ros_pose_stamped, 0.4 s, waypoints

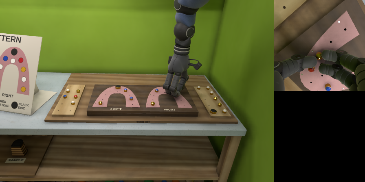R 829 -295 50, 1 0 -100, -96 27 -1, 5, tips 0 -16 159, 15 13 161, -15 10 159. Base. Camera 10 -442 484, 82 33 -47, 39 -92 4
pose: {position: {x: 0.8288, y: -0.2946, z: 0.0498}, orientation: {x: -0.606, y: 0.796, z: -0.003, w: 0.002}}
gripper: {position: 0.0052}
thumb: {thumb_x: 0.0000, thumb_y: -0.0161, thumb_z: 0.1588}
index: {index_x: 0.0152, index_y: 0.0134, index_z: 0.1608}
middle: {middle_x: -0.0152, middle_y: 0.0097, middle_z: 0.1591}
base: {forward: 0.0000, left: 0.0000, turn_left: 0.000}

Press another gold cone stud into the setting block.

pose: {position: {x: 0.8289, y: -0.2944, z: 0.0451}, orientation: {x: -0.606, y: 0.796, z: -0.003, w: 0.002}}
gripper: {position: 0.0000}
thumb: {thumb_x: 0.0000, thumb_y: -0.0081, thumb_z: 0.1548}
index: {index_x: 0.0152, index_y: 0.0044, index_z: 0.1558}
middle: {middle_x: -0.0152, middle_y: 0.0047, middle_z: 0.1571}
